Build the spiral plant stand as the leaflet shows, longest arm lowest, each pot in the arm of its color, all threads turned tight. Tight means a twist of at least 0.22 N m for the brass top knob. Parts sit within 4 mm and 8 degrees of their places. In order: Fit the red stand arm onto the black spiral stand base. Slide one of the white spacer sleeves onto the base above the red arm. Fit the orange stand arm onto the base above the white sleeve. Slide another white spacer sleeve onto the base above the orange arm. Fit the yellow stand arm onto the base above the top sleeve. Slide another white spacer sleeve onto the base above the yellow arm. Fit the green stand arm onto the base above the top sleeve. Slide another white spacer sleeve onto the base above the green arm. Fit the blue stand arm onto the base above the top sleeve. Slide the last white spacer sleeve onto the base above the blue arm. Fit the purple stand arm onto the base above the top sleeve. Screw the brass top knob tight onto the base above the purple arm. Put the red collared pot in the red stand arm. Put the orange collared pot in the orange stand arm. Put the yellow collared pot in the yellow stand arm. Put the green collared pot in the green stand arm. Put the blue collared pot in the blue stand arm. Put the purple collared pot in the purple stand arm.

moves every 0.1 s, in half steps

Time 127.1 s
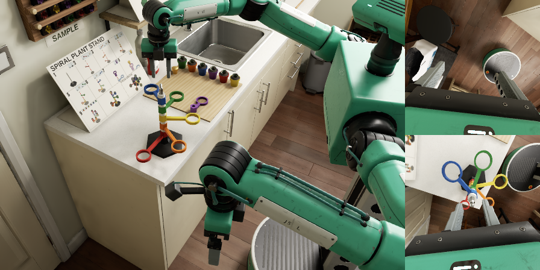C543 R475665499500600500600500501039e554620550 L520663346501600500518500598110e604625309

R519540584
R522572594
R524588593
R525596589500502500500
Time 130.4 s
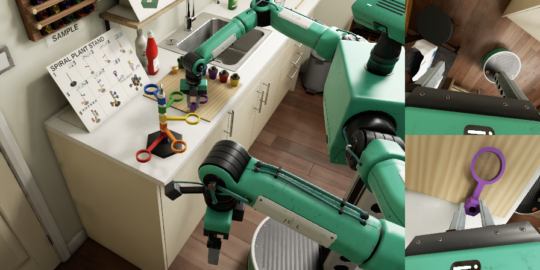C543 R502734544500600501600500500027e573649596 L520662346501600500518500598110e604625309

R498410494500486500500
R494390483500470500500
R488382472500452500500
R480382462500432500500
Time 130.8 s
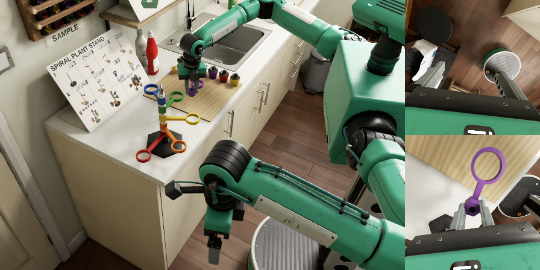C543 R500714541500600500598500521027e574640595 L520662346501600500518500598110e604625309

R478388455500418500500e476458462
R474392445500410500500e470458451
R471394442500408500500
R471396440500412500500
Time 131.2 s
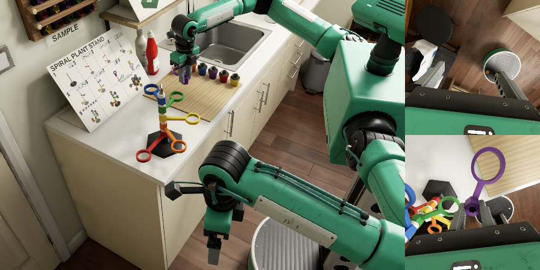C543 R493688528500600500560500580027e568631586 L520663346501600500518500598110e604625309

R470400439500418500500
R466400434500424500500
R465404430500428500500
R463416424501426502500
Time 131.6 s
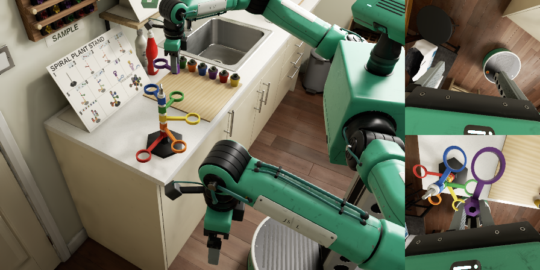C543 R486670516501600500516500599027e560624571 L520662346501600500518500598110e604625309

R461434418499422503500
R459464419498424501500
R461494427500430500500
R473512448501448502500
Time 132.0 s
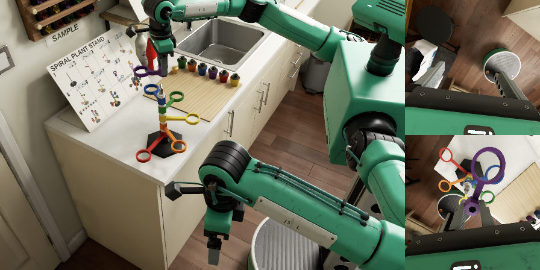C543 R476662497501600500457500590027e553623550 L520663346501600500518500598110e604625309

R484516467501466502500
R496508489
R504502499498496501500
R503498503
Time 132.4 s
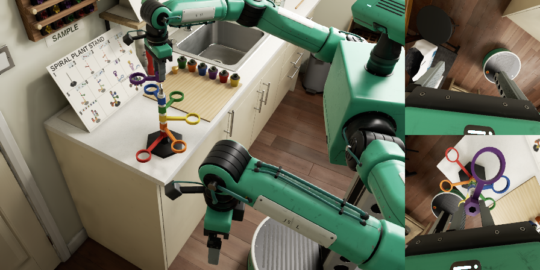C543 R474664494500600500449500586027e551625545 L520662346501600500518500598110e604625309

hold
hold
R505506502
R505512502
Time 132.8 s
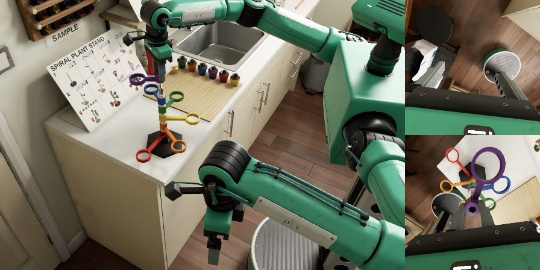C543 R474665494500600500449500586027e551625546 L520663346501600500518500598110e604625309

R504516505
R503518503
R503526503
R504532501
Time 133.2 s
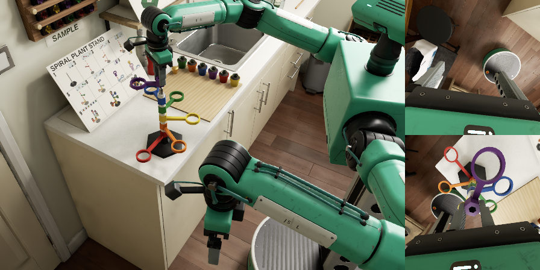C543 R474670494500600500449500586027e550627547 L520662346501600500518500598110e604625309

R503536501
R503536501
R503532501
R503522501
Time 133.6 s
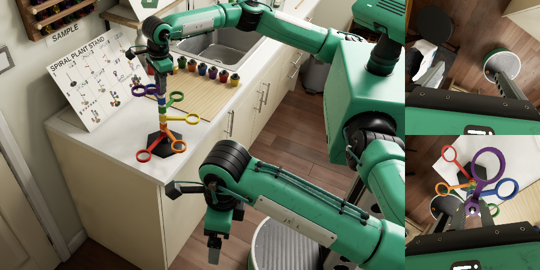C543 R475677494500600500449500586027e550631549 L520662346501600500518500598110e604625309

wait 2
R503498501
hold
R503498501501500502516
hold
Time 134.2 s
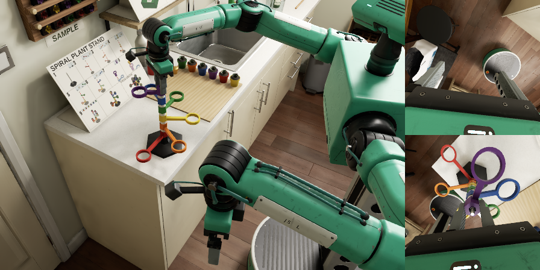C543 R475678494500600500449500586027e550632549 L520662346501600500518500598110e604625309

hold
hold
R503496503
R503482503
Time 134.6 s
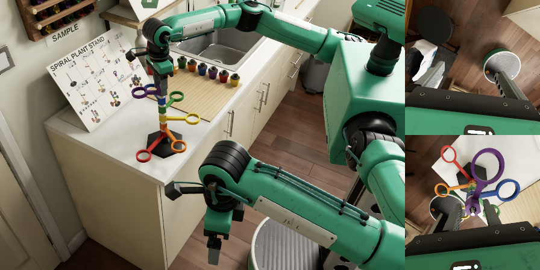C543 R474678494500600500449500586043e550632549 L520662346501600500518500598110e604625309

R503462503
R503434509498502501500
R503418520498508501500
R503434544499520503500e515466512
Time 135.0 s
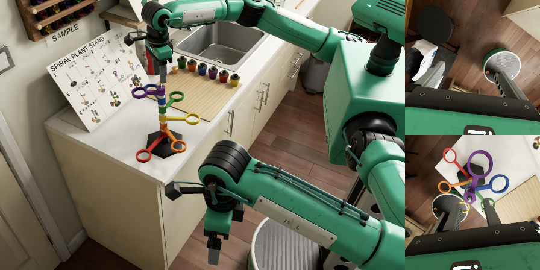C543 R474666496500600499451500587043e551626548 L520663346501600500518500598110e604625309

R502470567498532505500
R502512595498542507500
R501544610496550508500
R501566616496554508500
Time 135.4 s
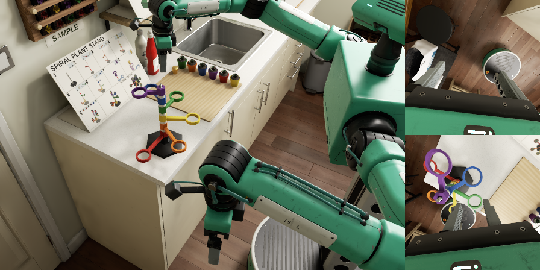C543 R474667513495600499478500598043e556625563 L520662346501600500518500598110e604625309

R503572616499554509511
R504572613501554508500
R503568616501556510500
R501564618501558510500
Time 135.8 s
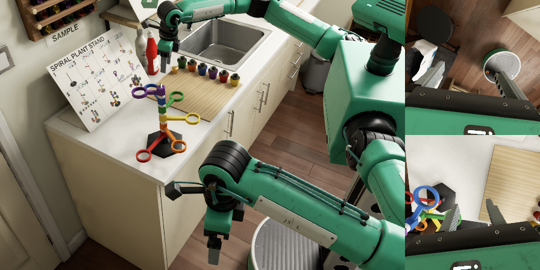C543 R475684541487599503524500597054e564632580 L520662346501600500518500598110e604625309

R501562623503558509500e531522551
R502558625503560509500
R502558626505562509500
R504558626507560508500
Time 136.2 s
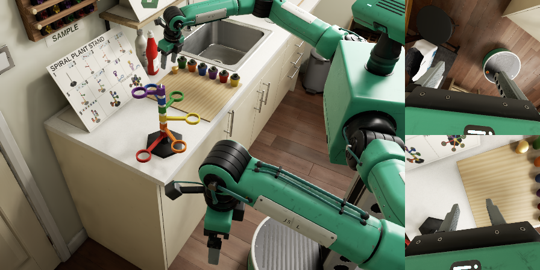C543 R475697567485598513564500577054e571637591 L520662346501600500518500598110e604625309

R504560626507560508500
R506562625506560506500
R505564623508558506500
R505562621510558505500
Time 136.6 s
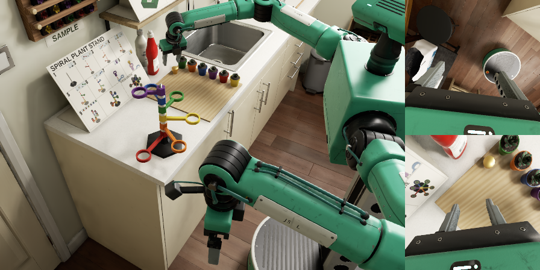C543 R476711594489596524590500543054e573643595 L520662346501600500518500598110e604625309

R506564619510556505500e486532490
R508560612510552503500
R508554601507548502500
R505540575507536502500
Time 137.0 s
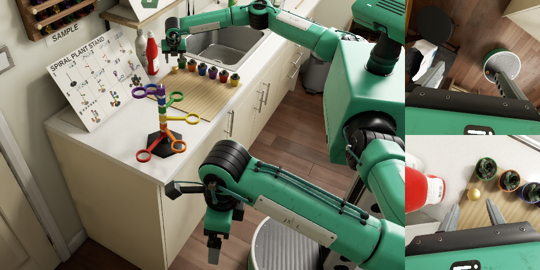C543 R477724616498595532600500507054e570651593 L520662346501600500518500598110e604625309

R503524545504522501500
R503510520503510501500
hold
hold
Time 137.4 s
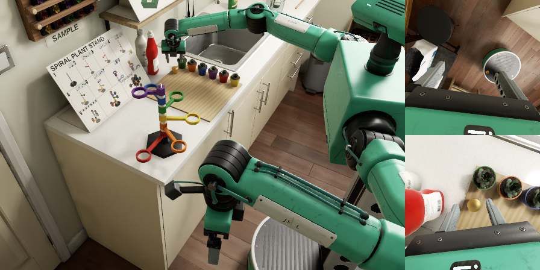C543 R477726620500594534600500500054e568654591 L520662346501600500518500598110e604625309

hold
R503508501
R502518499
R502534499
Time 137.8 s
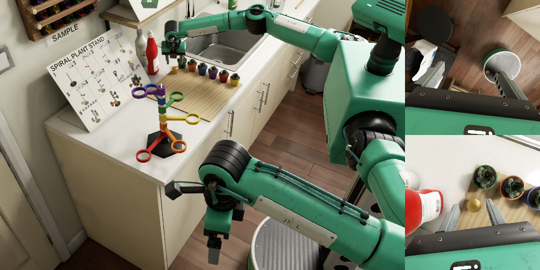C543 R477728620500594534600500500054e568655591 L520662346501600500518500598110e604625309

R503544501
R503540501
R502526499
R504510499
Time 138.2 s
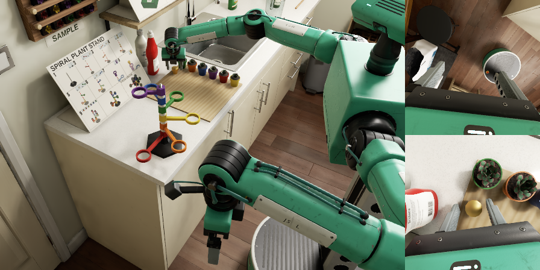C543 R477736620500594534600500500054e567660589 L520662346501600500518500598110e604625309

hold
R504498501
hold
R503498501500500500460
R503498501500500500460
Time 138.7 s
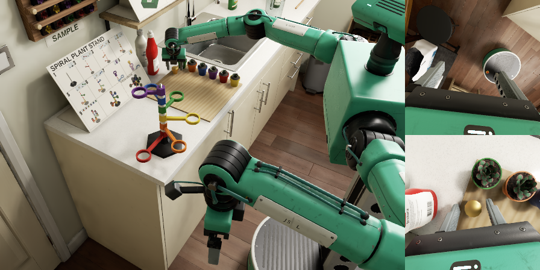C543 R477736620500594534600500500054e567660590 L520662346501600500518500598110e604625309

R503498501500500500460
R502500499500500500467
R503498497
R502490489500490500500
